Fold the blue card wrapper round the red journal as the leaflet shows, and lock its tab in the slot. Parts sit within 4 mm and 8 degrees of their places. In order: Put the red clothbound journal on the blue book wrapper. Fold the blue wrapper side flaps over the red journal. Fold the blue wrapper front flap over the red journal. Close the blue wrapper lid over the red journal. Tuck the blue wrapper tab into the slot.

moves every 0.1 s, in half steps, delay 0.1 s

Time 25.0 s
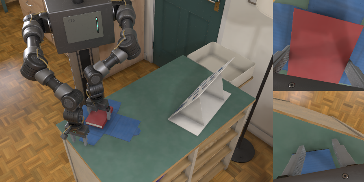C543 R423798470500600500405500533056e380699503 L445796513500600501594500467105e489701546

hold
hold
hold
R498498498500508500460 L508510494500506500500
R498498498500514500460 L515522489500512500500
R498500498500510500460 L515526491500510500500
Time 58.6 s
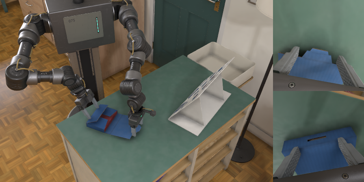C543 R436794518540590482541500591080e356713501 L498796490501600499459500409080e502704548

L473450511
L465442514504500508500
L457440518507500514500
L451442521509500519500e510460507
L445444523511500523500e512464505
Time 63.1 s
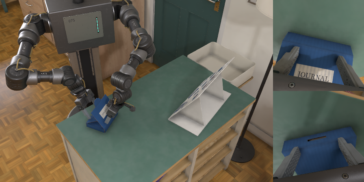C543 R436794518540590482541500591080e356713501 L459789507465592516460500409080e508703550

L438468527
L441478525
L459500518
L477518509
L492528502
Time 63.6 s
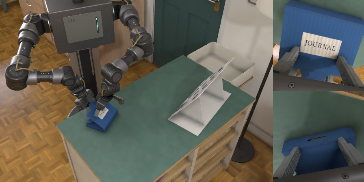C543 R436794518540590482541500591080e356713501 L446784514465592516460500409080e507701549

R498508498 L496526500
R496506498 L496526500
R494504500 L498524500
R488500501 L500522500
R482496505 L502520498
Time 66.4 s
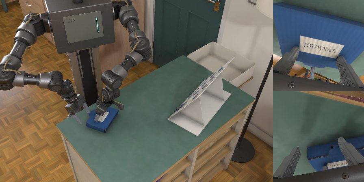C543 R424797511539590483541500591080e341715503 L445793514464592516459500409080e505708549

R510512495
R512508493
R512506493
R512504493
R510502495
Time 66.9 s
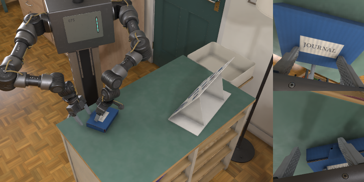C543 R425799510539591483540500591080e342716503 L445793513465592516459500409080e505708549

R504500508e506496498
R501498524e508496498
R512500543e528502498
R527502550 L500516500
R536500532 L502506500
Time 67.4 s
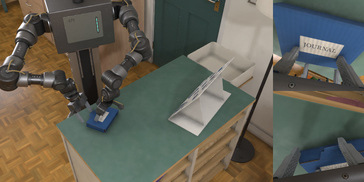C543 R427798517539591483541500591080e345716503 L445793514464592516459500409080e505708549

R536498506 L502496500500502500500
R522498497 L506494498498514496500
R508500498 L512496495496532492500
R500500500 L521500491491562487500
L531502486483590483500
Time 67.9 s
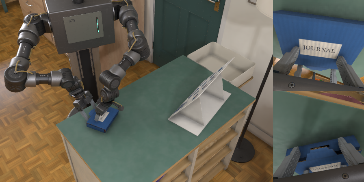C543 R433798519539591483541500591080e354716502 L447792513471594520444500417080e501705548

L535502484477608483500
L537504484475614485500
L533504488472614490500
L529504490472608496500e522478503
L520502493476590501500
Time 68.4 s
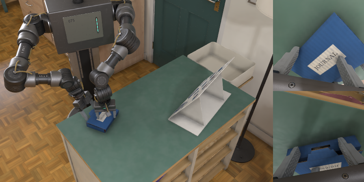C543 R433798519539591483541500591080e354716502 L456793509500599511400500501080e487693545

R502500500 L512504497484566505500
L504506498495538516500
L494510502507512522500
L484508507507502516500
L473506513
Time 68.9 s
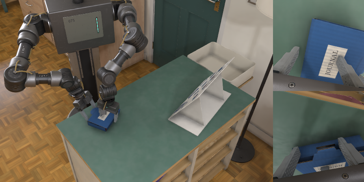C543 R433798519539591483541500591080e354716502 L457794508491599504409490541079e497692547

L471502512
L477504511500498500500
L488510505
R502498498 L496516504
R496490500 L498516502
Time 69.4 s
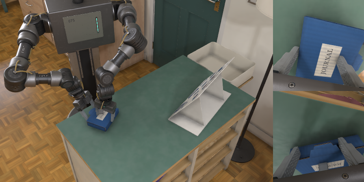C543 R433798519539591483541500591080e354716502 L453795510489599504409489540080e496693547

R488480501500500500500
R486476503504500506500
R486476501507500514500
R485482483507500516500
R480494463507502516500
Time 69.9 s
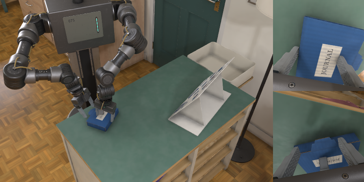C543 R430793520533593486540500592080e355711501 L452795510488599504409488540080e496694547

R477502453507502514500
R476504455505500510500
R486502471
hold
R500500498
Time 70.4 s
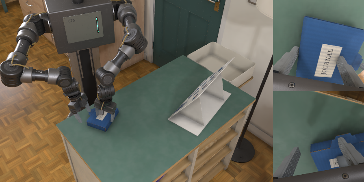C543 R425793510524596490541500591080e353706501 L452795510488599505409487540080e496694547

hold
hold
Le504524498
Le510540501
L500512502500500498500e510546503
Le508552502
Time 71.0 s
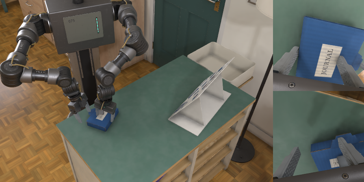C543 R425793510524596489541500591080e353707501 L452795510488599505409487541081e498697547

Le506550504
R497500510 L504506500
R495498526498498496500 L510498499500498498500
R498492538e506494500 L516492495
R508486542500498502500 L523490491
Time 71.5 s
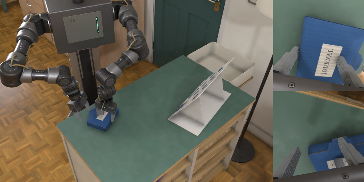C543 R424793514526596489540500592080e352707501 L453795510488599505409487540080e500704548

R522486541504500508500 L518494493
R532494540505500512500 L512498497e502490500
R533504526507500518500
R526512507511500525500
R522512493513500527500e577484512
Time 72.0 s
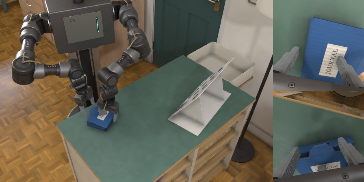C543 R431791522515599493540500592080e367703501 L456794509489599505409488540080e502702548

R525508489511500525500e577472514
R523506489507500516500e561474511 L498504500
R516506493504500508500
R512504495 L496504500
R504506496 L496506502
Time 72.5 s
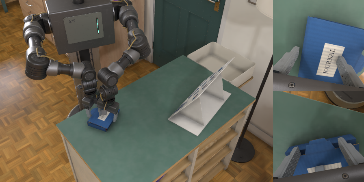C543 R436793520499600500540500592080e383699504 L456794509489599505409488540079e502703548

R502506498 L496510502
L498514502
R500500500 L500518500
L500524500
R492496504497500490500 L500524500
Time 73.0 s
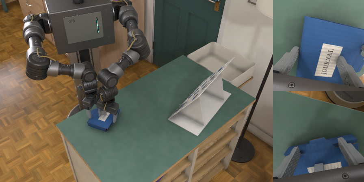C543 R436794520500600500540500592080e384699504 L456796509488599505409487540080e501704548

R480492507491500477500 L500524500
R468490494486500467500
R463492476484500461500e375528485
R466498460484500461500e358540490
R473506450486500463500
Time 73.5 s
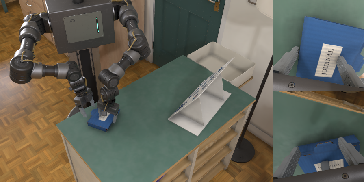C543 R429792518524596489540500592080e365702500 L456796509486599505410485540080e502704548

R482510461489500473500
R493504480495500488500
hold
hold
R500504498
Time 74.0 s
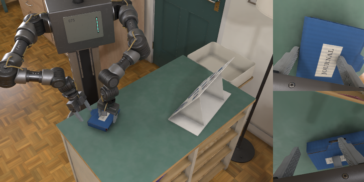C543 R426793512539591483540500592080e345709502 L456796509486599505410485540080e502704548

R500510496
R500518496
R502520496
R502516496
R502514496
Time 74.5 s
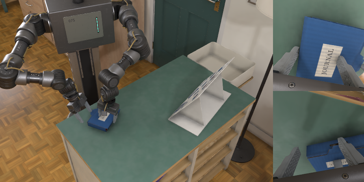C543 R426796512539591483540500592080e345711502 L456796509486599506410485540080e502704548

R504516494
R508516492
R510514493
R512510493
R513508491
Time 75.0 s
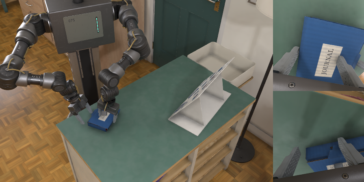C543 R427798512539591484539499592080e345713502 L456795509486599505410485540079e502704548

hold
R506502496
R499500510
R497498526
R508498544
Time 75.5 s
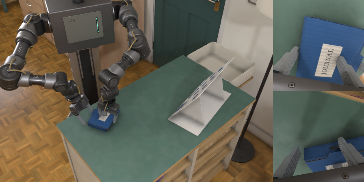C543 R428799513539591483540500592080e347714502 L456796509486599505410485540079e502704548

R523500551
R530500534
R528500508
R516500497e522492499
hold
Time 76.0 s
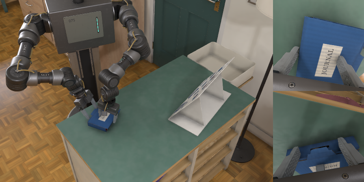C543 R434798521539591483540500592080e356715502 L456796509486599505410485540080e502704548

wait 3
R500502496
hold
R498502496
hold
hold
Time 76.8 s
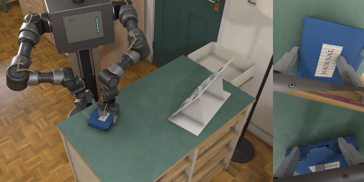C543 R434798521539591483540500592080e357714502 L456796509486599505410485540080e502704548

hold
L504508498
R502502496 L510498497
L514494495
R504500498 L514496495
L498498502
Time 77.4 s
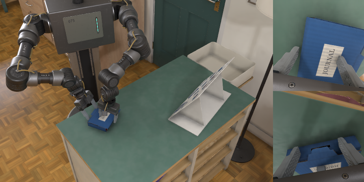C543 R434798520539591483540500592080e357714502 L457795508488599505409487540080e502703548

L479500509
L473502511
L479504509
R500500500 L490510505
R500498500 L496516502
